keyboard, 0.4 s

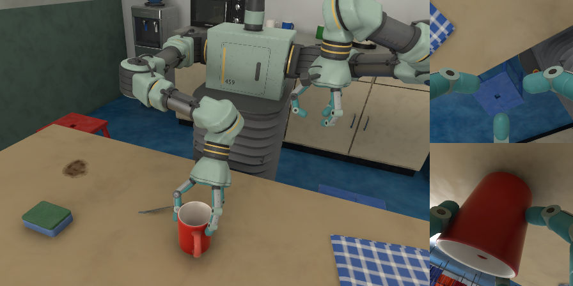R -6 497 472, -16 86 -49, 98 7 -21, 77, tips 0 -57 146, 35 16 145, -37 23 146. L 261 298 625, 0 100 0, -94 0 35, 49, tips 0 32 134, 28 -16 133, -28 -16 133. Camera 1301, 3 52 86, 100 -5 0

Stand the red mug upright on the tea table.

R> z33 thumb 0 -12 0 index 19 13 1 middle -15 8 1
